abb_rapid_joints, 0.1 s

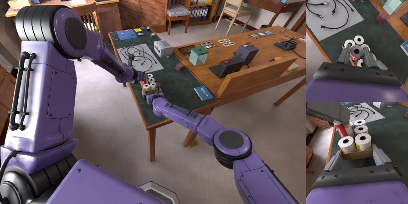R joints 77 -19 63 45 0 28 94, 626 264 24, 72 59 -38, 64 -77 0, 87. L joints 136 12 -7 100 -51 22 -149, 657 327 100, 77 -9 -64, -3 -99 11, 39. Torso joints 674. Camera 120 30 605, 58 25 -78, 40 -92 0
T_ROB_R: MoveAbsJ [77.1,-19.3,63.3,45.2,-0.1,28.2,93.5], vmax, fine, tool0;
T_ROB_R: g_MoveTo 86.8;
T_ROB_L: MoveAbsJ [135.9,12.2,-7.4,100.4,-51.4,22.1,-149.2], vmax, fine, tool0;
T_ROB_L: g_MoveTo 38.9;
Set_torso [674.5];

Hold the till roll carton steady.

T_ROB_R: MoveAbsJ [77.1,-19.3,63.3,45.2,0.0,28.1,93.5], vmax, fine, tool0;
T_ROB_R: g_MoveTo 85.0;
T_ROB_L: MoveAbsJ [135.2,10.4,-8.2,100.4,-50.0,23.1,-150.1], vmax, fine, tool0;
T_ROB_L: g_MoveTo 27.0;
